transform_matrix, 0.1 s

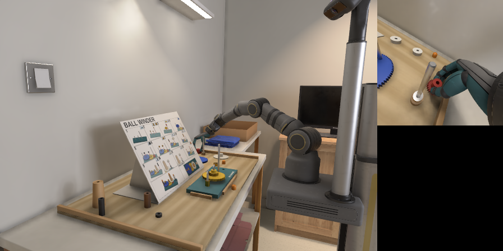R 612 -213 31, 0 35 -94, 100 0 0, 18, tips 12 23 105, 20 51 105, 5 57 105. Base. Camera 87 1096 391, 40 -90 -15, -91 -41 1
matrix: -0.001 1.000 0.004 0.612 0.935 0.000 0.354 -0.213 0.354 0.005 -0.935 0.031; gripper: 0.018; thumb: 0.012 0.023 0.105; index: 0.020 0.051 0.105; middle: 0.005 0.057 0.105
base: 0.000 0.000 0.000

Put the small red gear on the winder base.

matrix: -0.001 1.000 0.005 0.612 0.935 0.000 0.355 -0.213 0.355 0.005 -0.935 0.030; gripper: 0.004; thumb: 0.014 0.039 0.100; index: 0.018 0.044 0.103; middle: 0.005 0.049 0.102
